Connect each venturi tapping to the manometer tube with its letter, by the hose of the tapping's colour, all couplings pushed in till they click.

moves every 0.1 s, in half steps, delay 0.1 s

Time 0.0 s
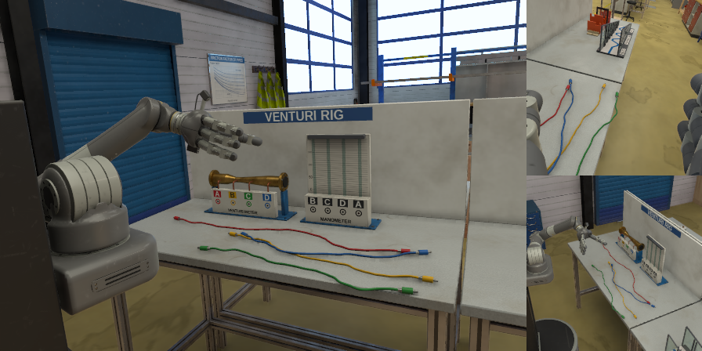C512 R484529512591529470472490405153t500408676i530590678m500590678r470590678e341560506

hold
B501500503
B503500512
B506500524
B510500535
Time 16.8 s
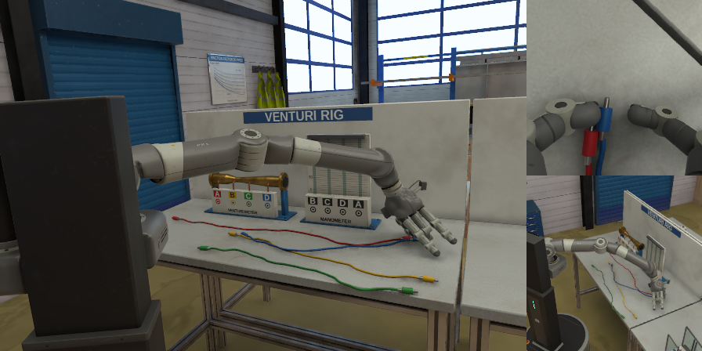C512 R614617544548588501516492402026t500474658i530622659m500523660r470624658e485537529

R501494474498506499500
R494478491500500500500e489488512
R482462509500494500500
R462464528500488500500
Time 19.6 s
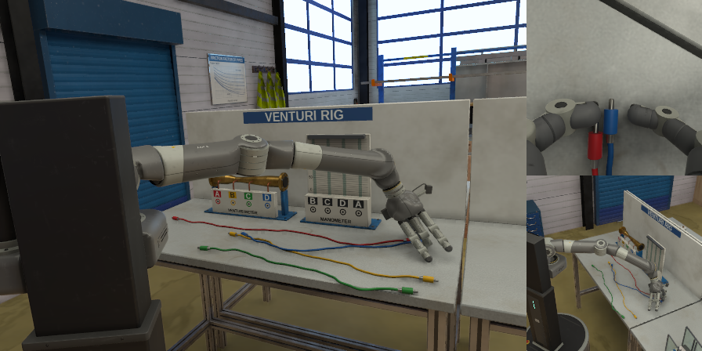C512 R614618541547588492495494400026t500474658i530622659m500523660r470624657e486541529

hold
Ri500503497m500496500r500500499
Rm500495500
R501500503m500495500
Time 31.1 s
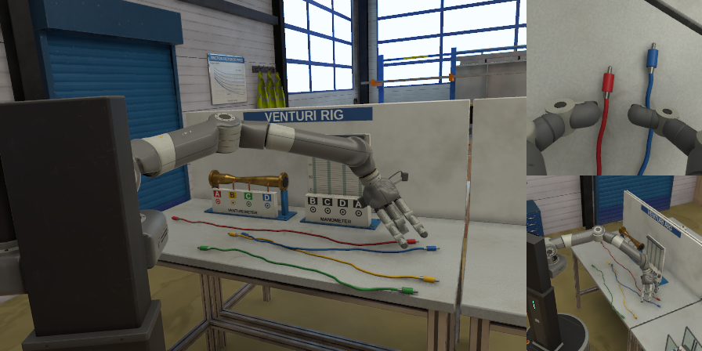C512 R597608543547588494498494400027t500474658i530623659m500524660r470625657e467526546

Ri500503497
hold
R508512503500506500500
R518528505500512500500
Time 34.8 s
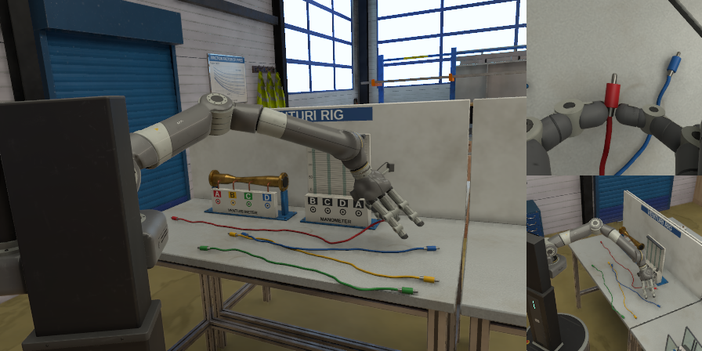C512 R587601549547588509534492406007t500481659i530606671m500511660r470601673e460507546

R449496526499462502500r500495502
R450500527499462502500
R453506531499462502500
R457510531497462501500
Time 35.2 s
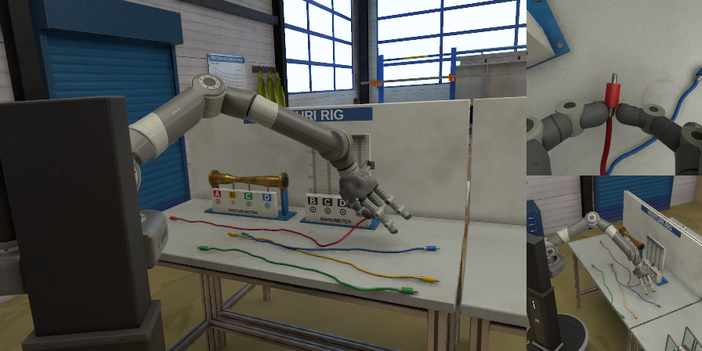C512 R576600555542588522560491421006t500482659i530607671m500511661r470595676e458495542

R463512530497462501500
R469514532499464502500e509490487
R479514531499466502500e514500490
R487514530499470502500e518504491
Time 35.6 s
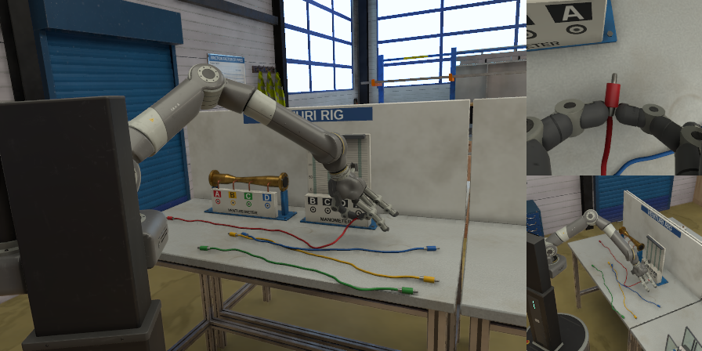C512 R568603563535588531580489441006t500482659i530607671m500511661r470595676e459492539

R497514529500480500500e517512497
R504512527500490500500
R503508517t500518487m500474482r500499501
R501502506t500515490i500499501m500479487r500496502
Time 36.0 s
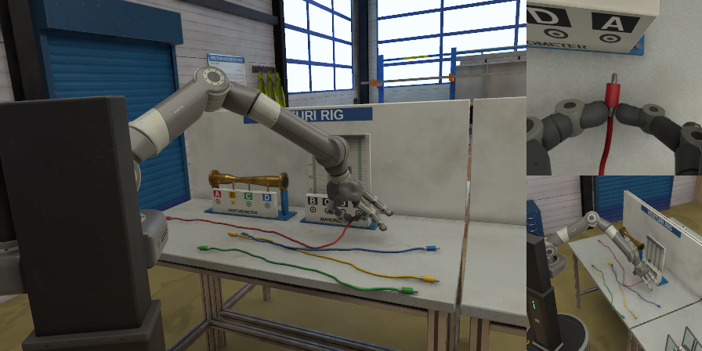C512 R567606569530589535587489452006t500482659i530607671m500511661r470595676e461495539

Rt500512492i500497501m500484491r500494503
Rt500510493i500499501m500486492r500497501
R501500503500498500500r500500499
R505498513500494500500i500497501r500502499
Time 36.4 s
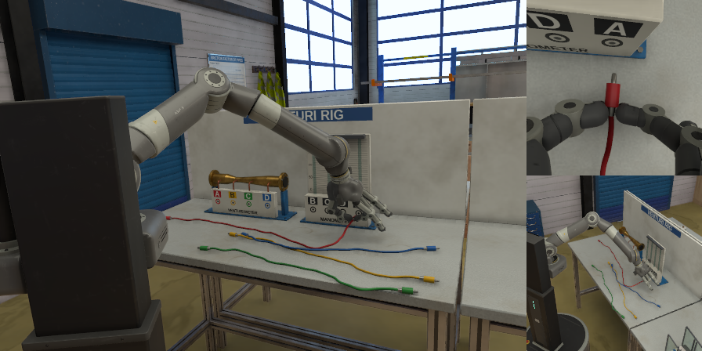C512 R567606569530589535587489452007t500482659i530605672m500512661r470590678e462495539

R510498524499490502500i500499500r500503499
R514498529499490502500
R515498527500494500500i500497502
R509498518
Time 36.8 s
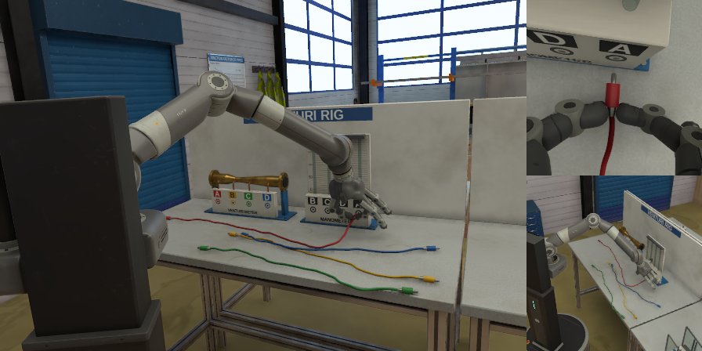C512 R570606574527589536590490458007t500482659i530604672m500512661r470594677e464499539

R507498512
R506500509i500499500r500501500
R504500508
hold
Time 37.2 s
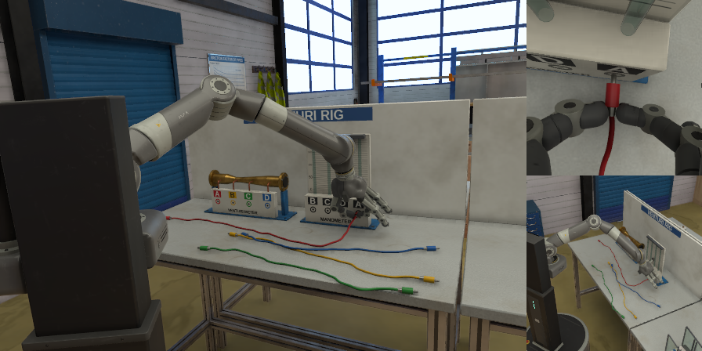C512 R571606577527589536590490458007t500482659i530600675m500512661r470594677e465501539

Rt500512493i500498501m500483490
Rt500513491i500497501m500480487
R499500504t500515490m500478485r500500499
Rt500517488i500497501m500474481
R502500508t500519487i500497501m500472479
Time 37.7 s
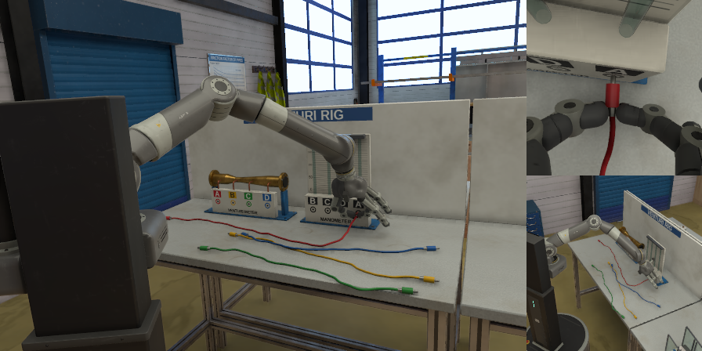C512 R572606577527589536590490458007t500482658i530597675m500512661r470594676e465501539

R503498509
R502498511
R504498512
R504498515
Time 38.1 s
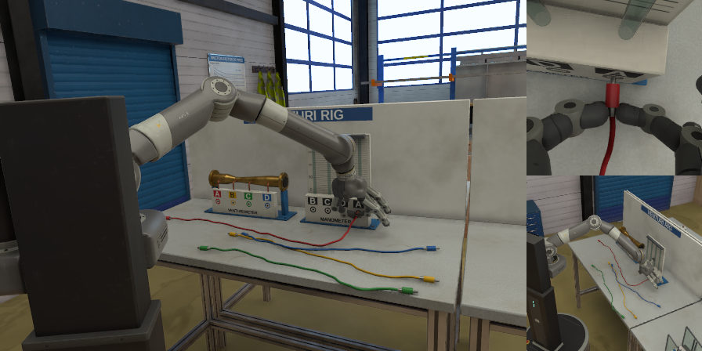C512 R572606578527589536590490458007t500482658i530595676m500512661r470595676e465502540

R504498515
R506498516
R507498519
R505500518
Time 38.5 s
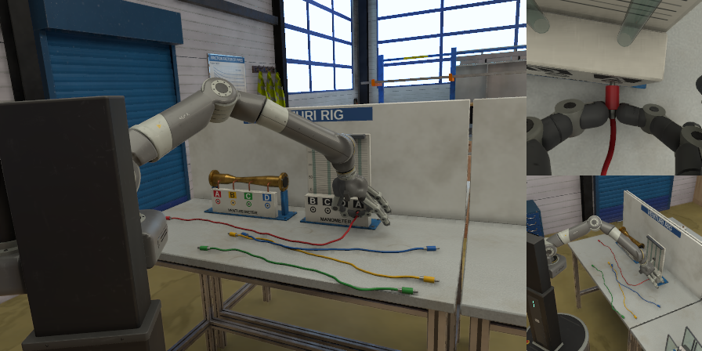C512 R573606578527589536590490458007t500482658i530595676m500512661r470595676e466502540

hold
R505498518
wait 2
R507500519
R507500522
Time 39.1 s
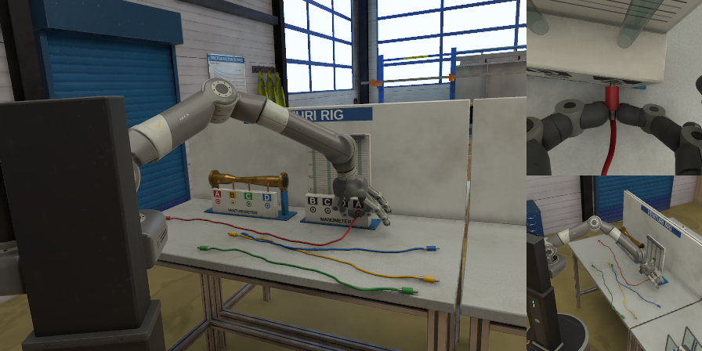C512 R573606578527589536590490459007t500482658i530595676m500512661r470595676e466503540

R508498524
R507500522
hold
R506500516
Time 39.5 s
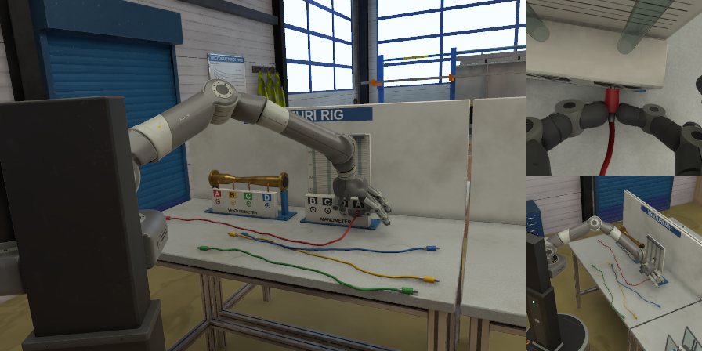C512 R573606580527589536590490459007t500482658i530595676m500512661r470595676e466503540

hold
hold
R502498511
R501498506
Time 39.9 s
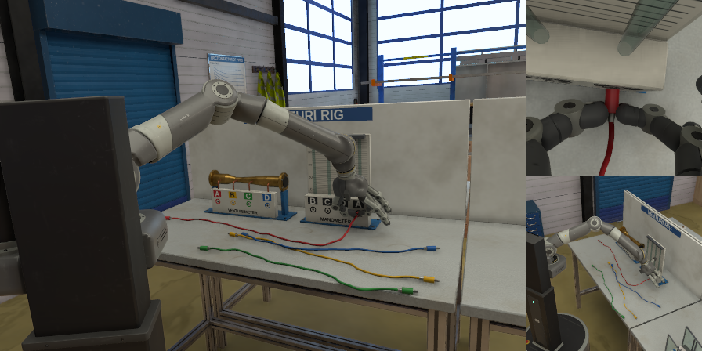C512 R573606580527589536590490458007t500482658i530595676m500512661r470595676e466503540

R498498503
R499500502t500514491m500477485
Rt500505498m500491496
R499500504t500499500m500501500
Rt500498500m500502500
R501500506t500496500m500504500
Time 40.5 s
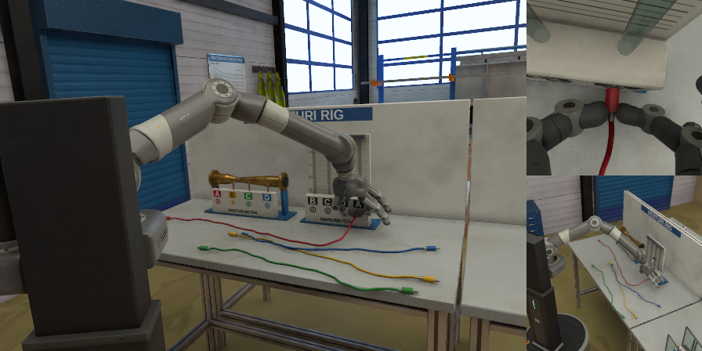C512 R573606580527589537590490458008t500481659i530595676m500512661r470595676e466503540

Rt500495500m500504500
Rt500490499i500514493m500512499r500514493
Rt500494499i500520489m500509499r500520489
Rt500498499i500522486
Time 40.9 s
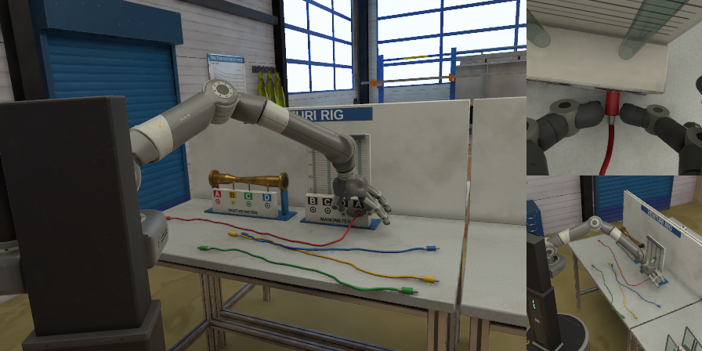C512 R573606580527589537590490458022t500475658i530601673m500519661r470601673e466503540

Rt500501500i500516489r500515489
R498500499t500503500i500512491m500499500r500512491
R497502498501504498500m500498500r500510492
R495504497503506499500i500504497
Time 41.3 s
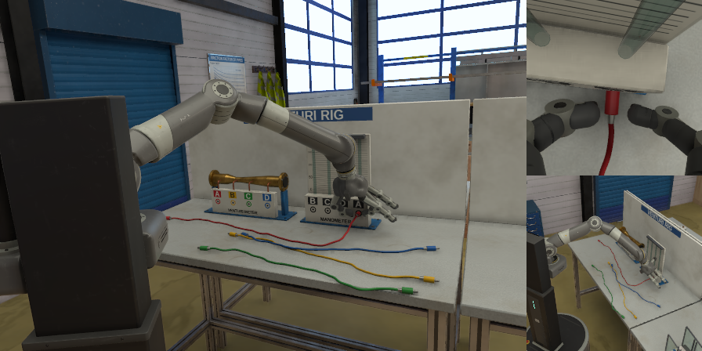C512 R573606580527589537590490458026t500474658i530622659m500523660r470621660e465503540

R494504494503506499500
R497502493501506498500t500504500i500501499m500495500
R498502496501504498500m500495500
R499502497501502498500t500504500m500495500
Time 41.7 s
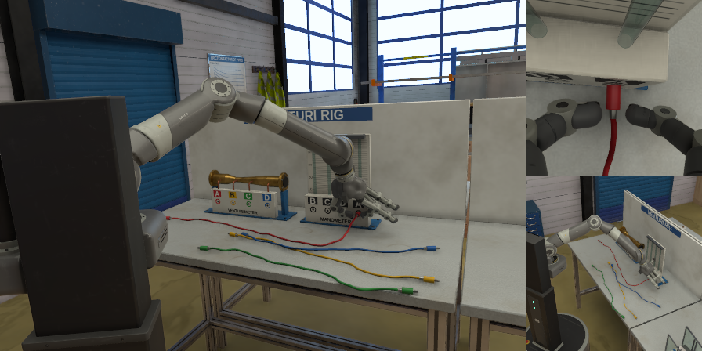C512 R572607579530588537588489454020t500477658i530623659m500520660r470624657e464501540

Rt500504500m500495500
Rm500495500
Rt500504500m500495500
Rt500504500m500495500
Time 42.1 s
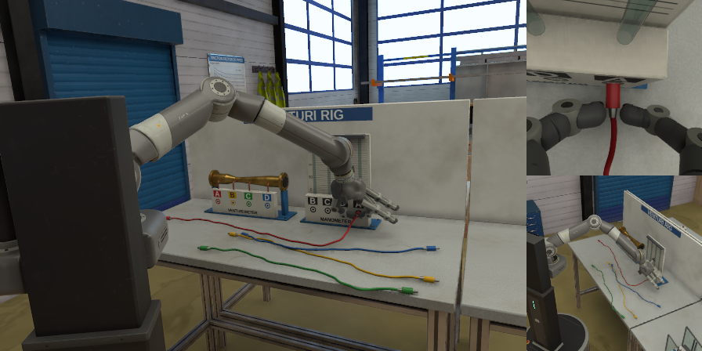C512 R572607579530588537588489453010t500481658i530623659m500514660r470624657e464501540

Rt500504500m500498500
R499500502t500502498i500501499m500495497r500500501
R501500503t500506495i500498502m500488492r500494505
R502500504t500510493i500494505m500481487r500493506
